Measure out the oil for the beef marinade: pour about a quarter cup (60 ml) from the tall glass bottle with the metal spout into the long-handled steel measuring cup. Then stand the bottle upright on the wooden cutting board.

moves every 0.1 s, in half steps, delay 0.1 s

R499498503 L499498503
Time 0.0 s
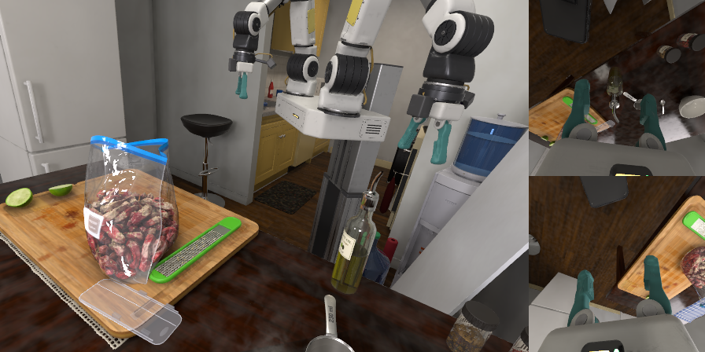C523 R485529475500600500523500403072e524438531 L578533374500600500523500403072e562438438

L498514504497498495500
L495540503491494489500
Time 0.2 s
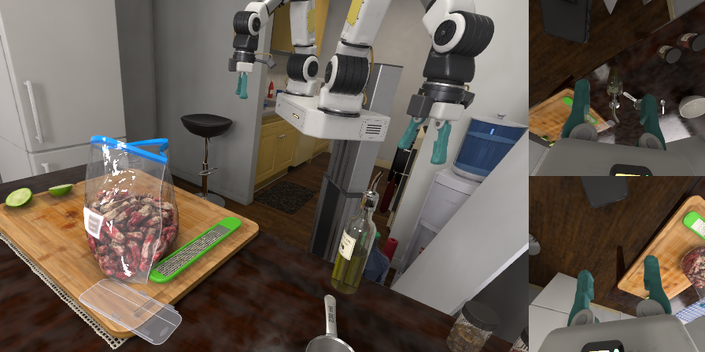C523 R485529475500600500523500403072e524438531 L578533374500600500523500403072e562438438

L493570504481492486500
R501500502 L493592504471490486500
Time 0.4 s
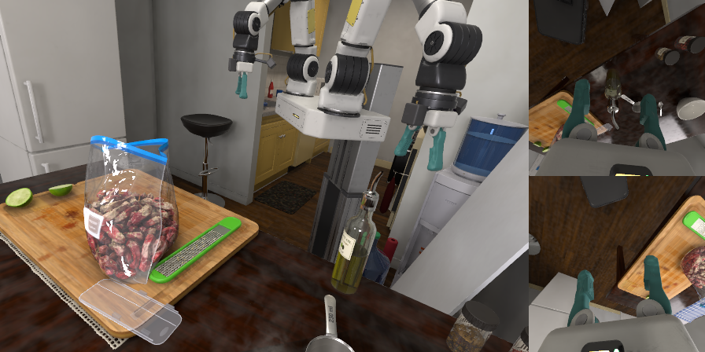C523 R485529475500600500523500403072e524438531 L577539374505600496525495403072e562438437

L494598506466492492500
L496592508462496504500
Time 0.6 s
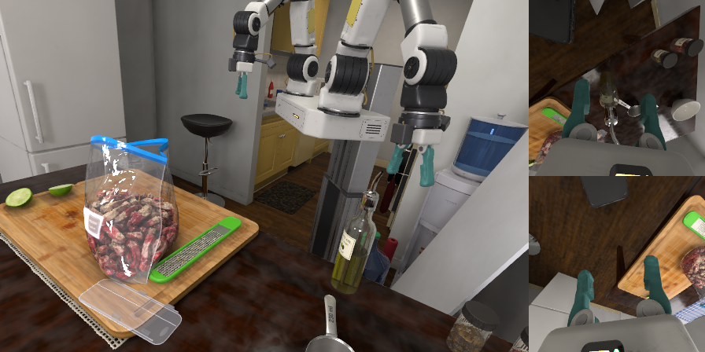C523 R485529475500600500523500403072e524438531 L576551374510598484528481406072e560440432

L496576508466500513500
L499558506472500519500
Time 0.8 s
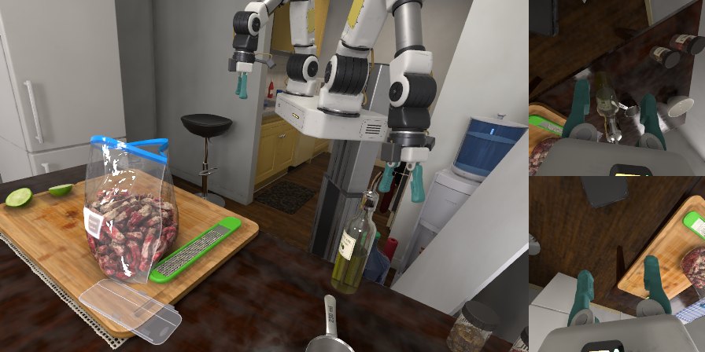C523 R485529475500600500523500403072e524438531 L576558374507596475529473408072e561441430

L498548504476502526500
L494540499478504532500e648546502
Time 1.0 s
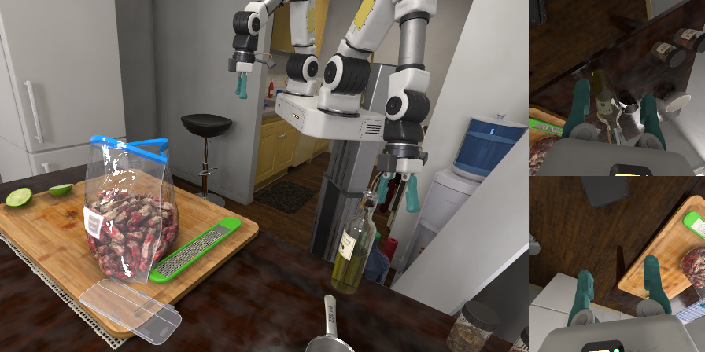C523 R485529475500600500523500403072e524438531 L576564374501594467531468410072e569444427

L494532492479504533500e632554511
L495522489482504531500e588544506
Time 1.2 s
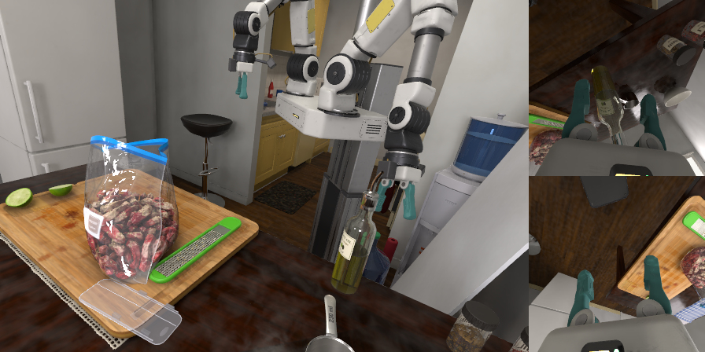C523 R485529475500600500523500403072e524438531 L575569374488590459534465413072e589450427

L496516493489504527500e548532497
L495514496492504524500e531524492
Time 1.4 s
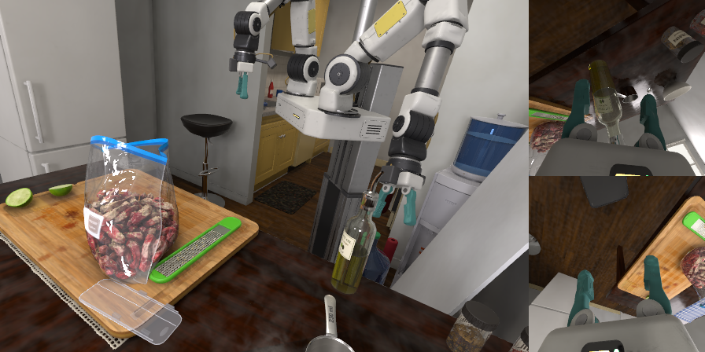C523 R485529475500600500523500403072e524438531 L575570373481588456536464414072e592452427

L495516496492504524500e529528490
L497518495494506531500e533538488
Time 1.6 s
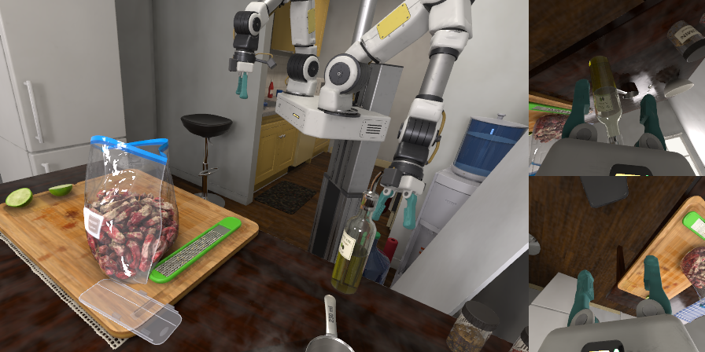C523 R485529475500600500523500403072e524438531 L574572372472584453538465414072e597456425

L500520493494508538500e530542480
L501520494495510539500e518542469
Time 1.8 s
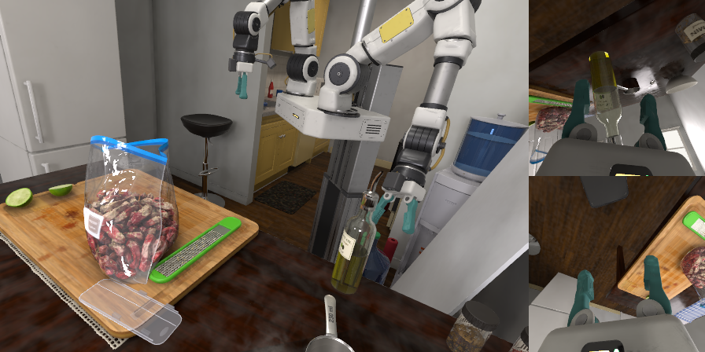C523 R485529475500600500523500403072e524438531 L574574371464580453539467414072e598458425

L499518496497512538500e506544458
L498514497499514539500e498546453
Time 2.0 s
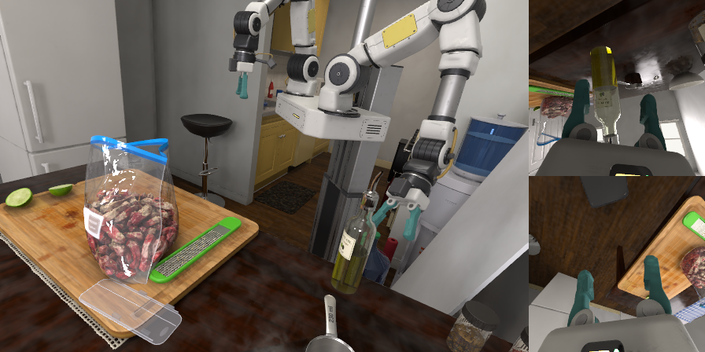C523 R485529475500600500523500403072e524438531 L574576370451574453540471413072e600463422

L498512497501514538500e493550454
L498510497501514538500e492552455
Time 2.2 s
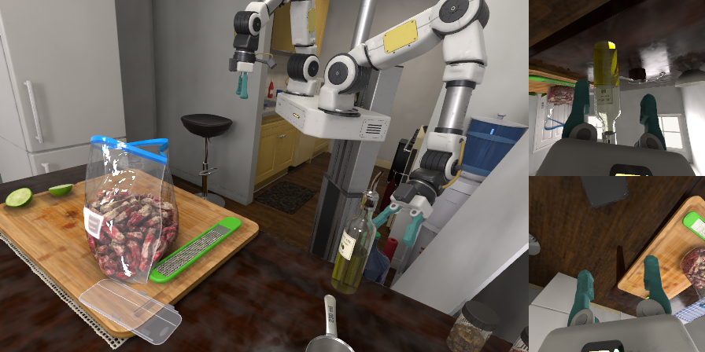C523 R485529475500600500523500403072e524438531 L574578370437564457539478411072e600469415

L496506498501514538500e490556456
L497502499501514538500e489558459
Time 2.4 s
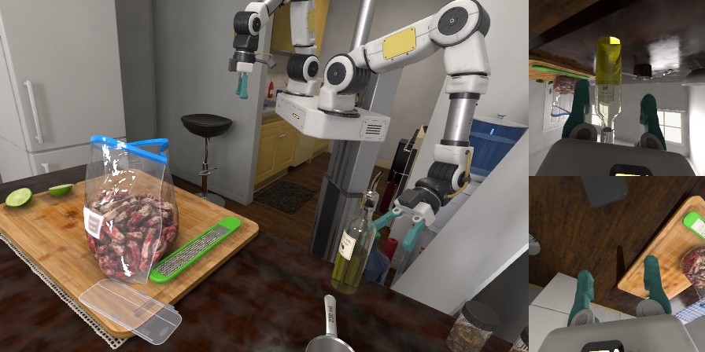C523 R485529475500600500523500403072e524438531 L574579369429558459538482409072e599472413

L499500498503516537500e494562466
L499498498501516538500
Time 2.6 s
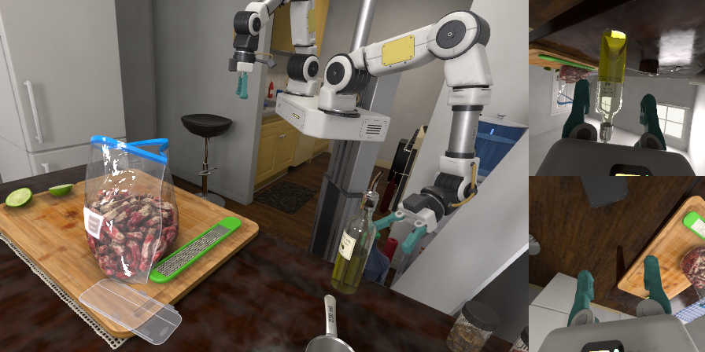C523 R485529475500600500523500403072e524438531 L574579369421549464535488407072e598478409

L499494498501514538500
L502492499502512535500
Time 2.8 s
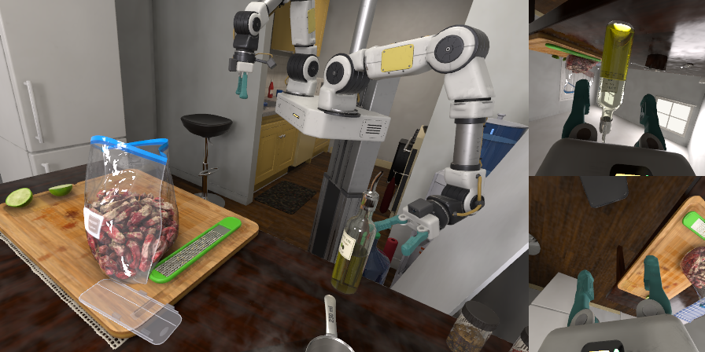C523 R485529475500600500523500403072e524438531 L574579369413538469531493405072e599484406

L503490498501512531500
L503490501501510526500
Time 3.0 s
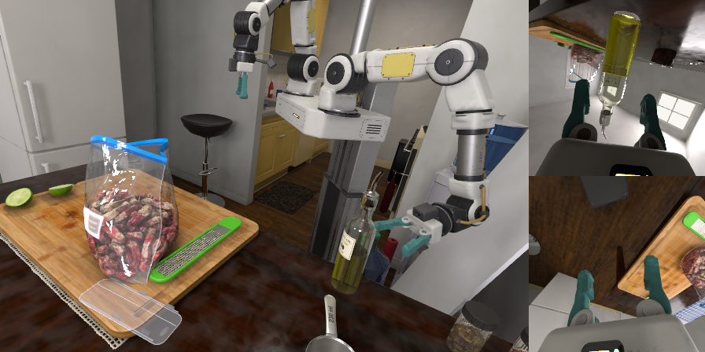C523 R485529475500600500523500403072e524438531 L574578368408528473527497404072e600490406

L503492501501508519500
L501494502499504510500
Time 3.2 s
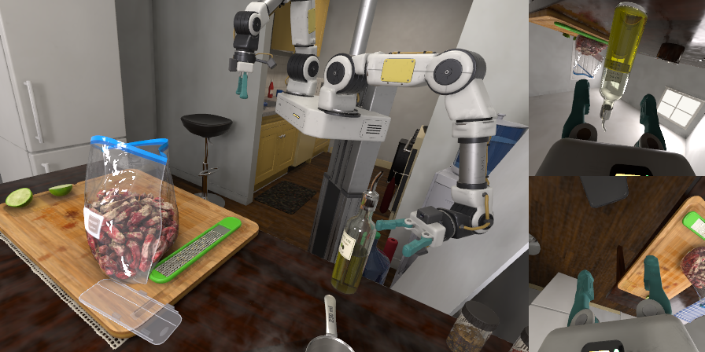C523 R485529475500600500523500403072e524438531 L575577368405520477524500403072e601494406

hold
hold
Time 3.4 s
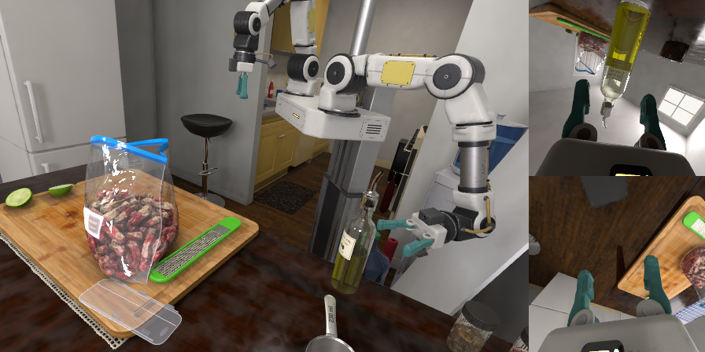C523 R485529475500600500523500403072e524438531 L575577368404517478523500403072e602497406

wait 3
L497498502
L497496502
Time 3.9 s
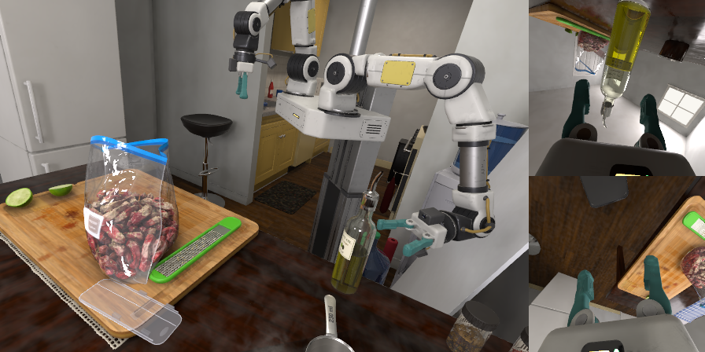C523 R485529475500600500523500403072e524438531 L575577368404517477523500403072e602497406

hold
hold
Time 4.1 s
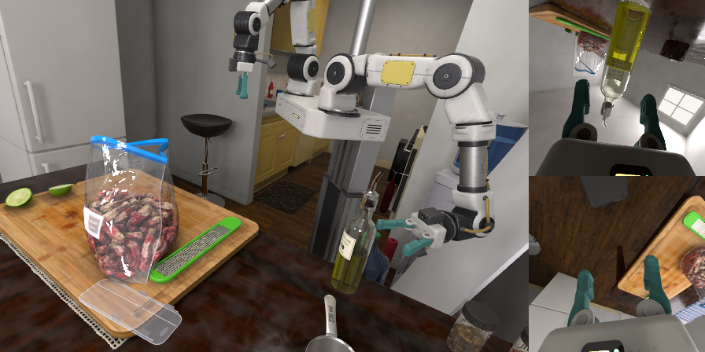C523 R485529475500600500523500403072e524438531 L575577368404517477523500403072e602496406

hold
L477502498
L454506492
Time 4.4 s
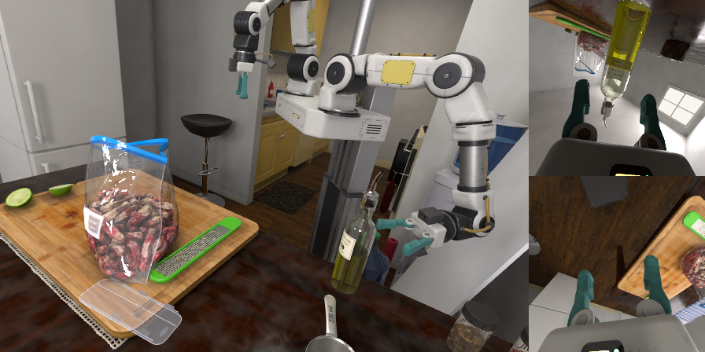C523 R485529475500600500523500403072e524438531 L574577368404517477523500403072e601496405

L432510485
L424512483
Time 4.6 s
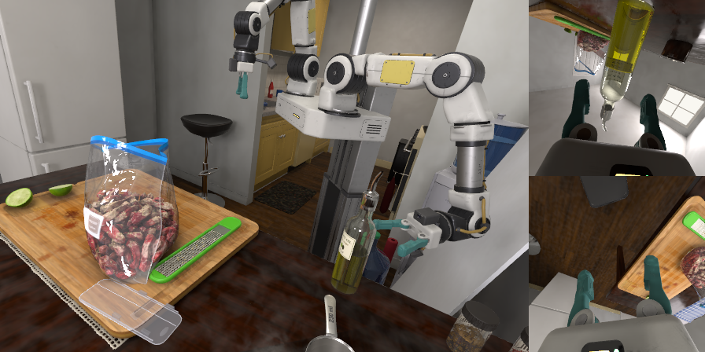C523 R485529475500600500523500403072e524438531 L571577367404517477523500403072e600496405

L427510484e478502486
L436508487e482506488
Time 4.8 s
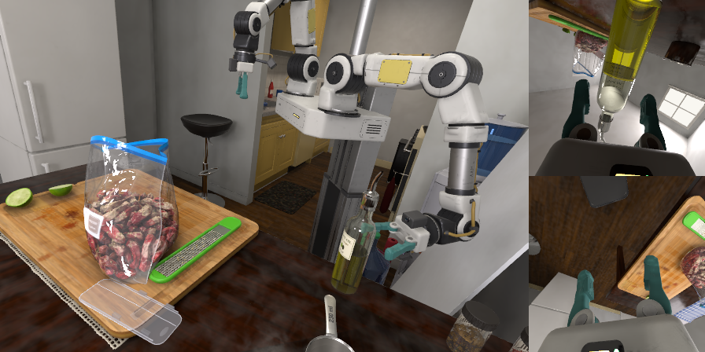C523 R485529475500600500523500403072e524438531 L561579365404517478523500403072e596497402

L453506491e488502493
L467504493e488502493
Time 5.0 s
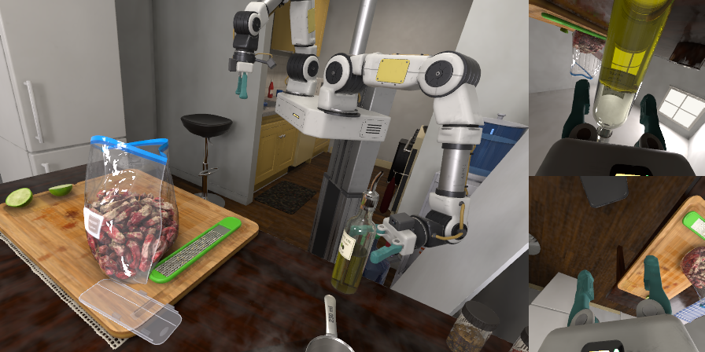C523 R485529475500600500523500403072e524438531 L555580363404517478523500403072e595497401

L482500498
hold
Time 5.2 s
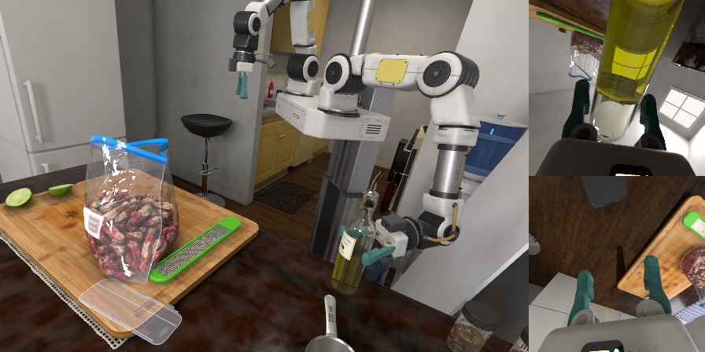C523 R485529475500600500523500403072e524438531 L553580363404517477523500403072e595497401

hold
L501498502500500500460
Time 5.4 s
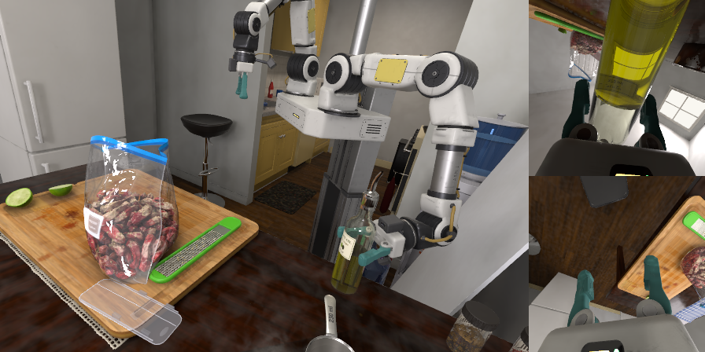C523 R485529475500600500523500403072e524438531 L552581363404517478523500403072e594497400

L501498502500500500460
L501498502500500500460
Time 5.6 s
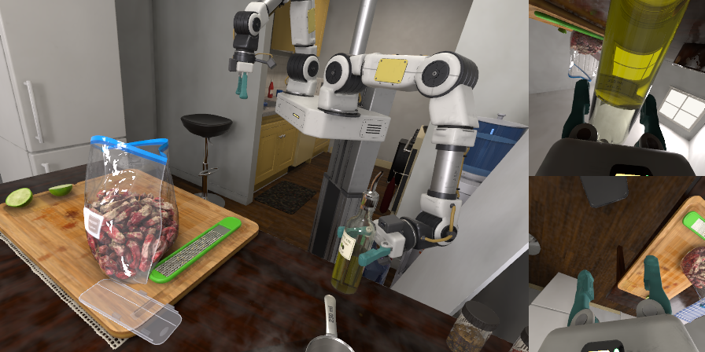C523 R485529475500600500523500403072e524438531 L552581362404517478523500403072e594497400

L499498503500500500460
L499498503500500500490
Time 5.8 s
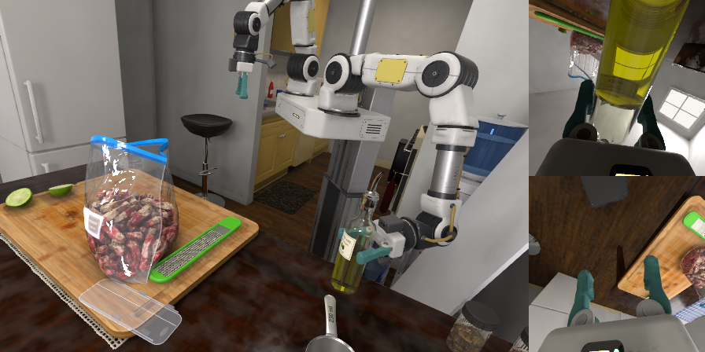C523 R485529475500600500523500403072e524438531 L552581362404517478523500403061e594497400

L499498503500500500490
L499496503500500500490
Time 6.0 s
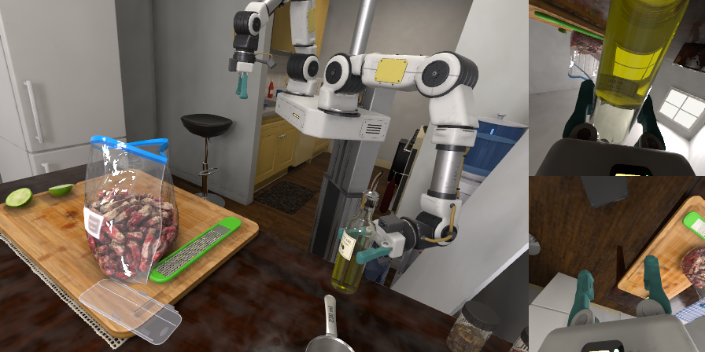C523 R485529475500600500523500403072e524438531 L552581363404517478523500403060e594497400

L499486503
L501472502
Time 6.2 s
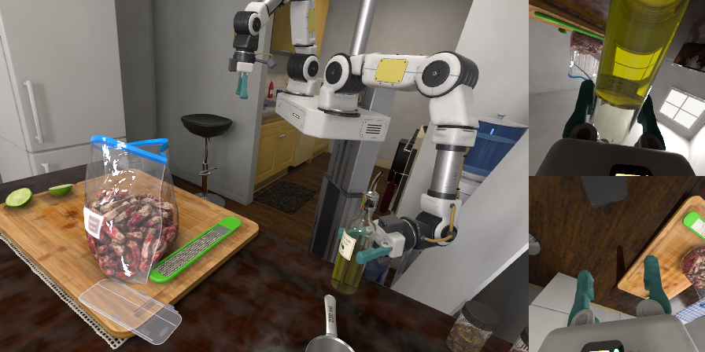C523 R485529475500600500523500403072e524438531 L552580363404517478523500403060e594497400

L501456502
L499448503
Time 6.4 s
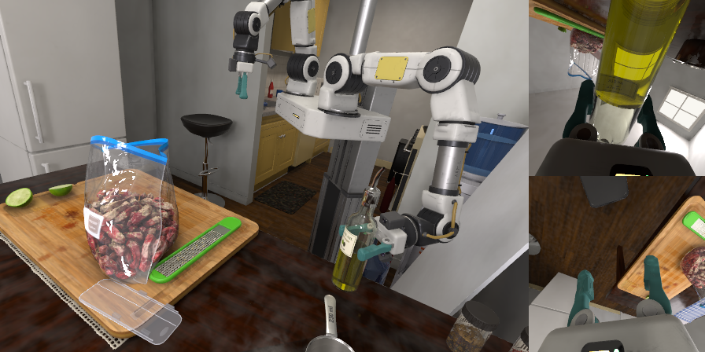C523 R485529475500600500523500403072e524438531 L552578362404518477523500403060e594495401

L499460503
hold
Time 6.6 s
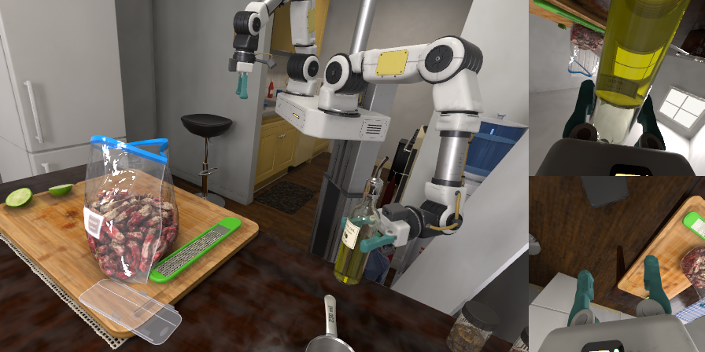C523 R485529475500600500523500403072e524438531 L552573363404518477523500403060e594490401

hold
hold
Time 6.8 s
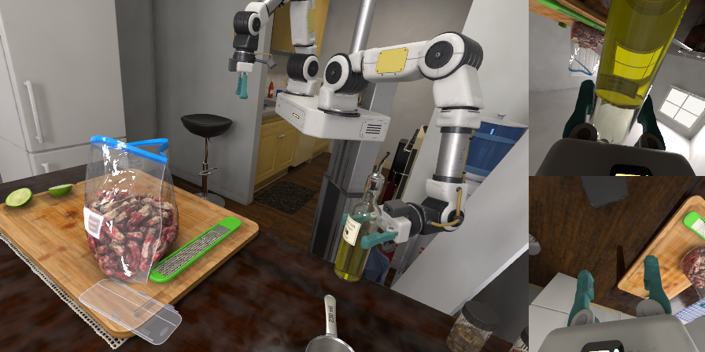C523 R485529475500600500523500403072e524438531 L552572363404517478523500403060e593489401

hold
hold
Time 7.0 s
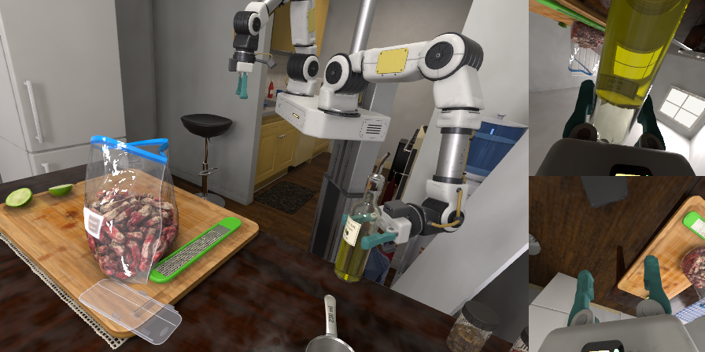C523 R485529475500600500523500403072e524438531 L552572362404517478523500403060e593489401

L501496504
hold
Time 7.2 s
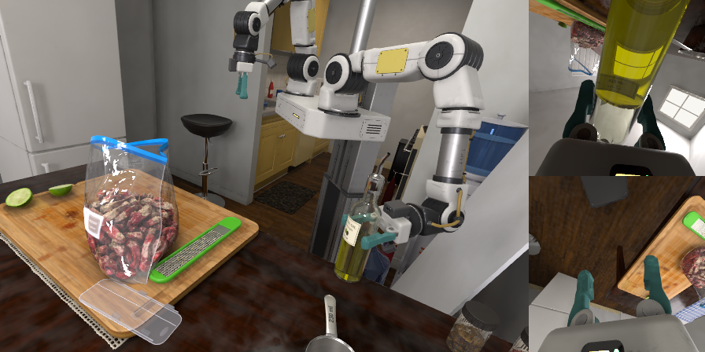C523 R485529475500600500523500403072e524438531 L552572363404517478523500403060e593489401

hold
hold
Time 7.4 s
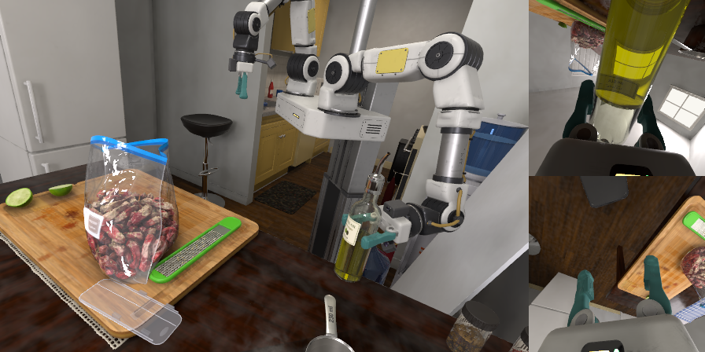C523 R485529475500600500523500403072e524438531 L552572363404517478523500403060e594489401

L492494498506496506500
L481494493513494513500
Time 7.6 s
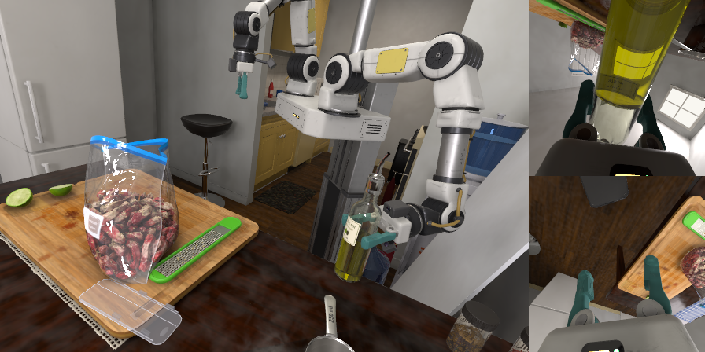C523 R485529475500600500523500403072e524438531 L552572363404517477523500403060e594489401

L465492487522490519500
L453492483526486521500
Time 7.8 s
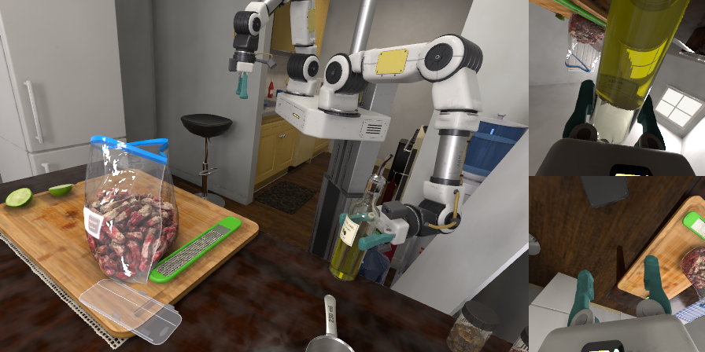C523 R485529475500600500523500403072e524438531 L550572361404513476525508404060e593490401

L445492479529482522500e494514494
L441494477529482522500e494516494
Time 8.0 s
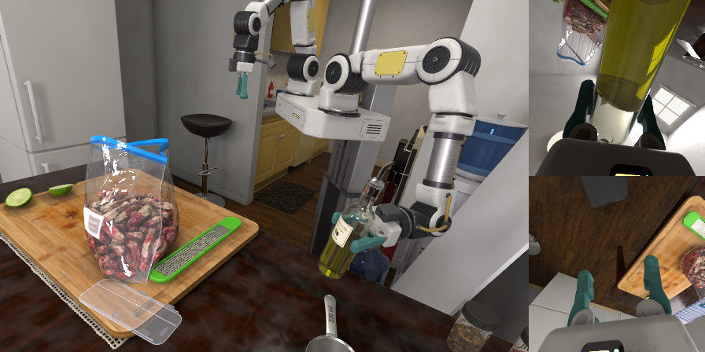C523 R485529475500600500523500403072e524438531 L543571359405507471530522407060e592492400

L441494477530482521500
L440496478531482518500
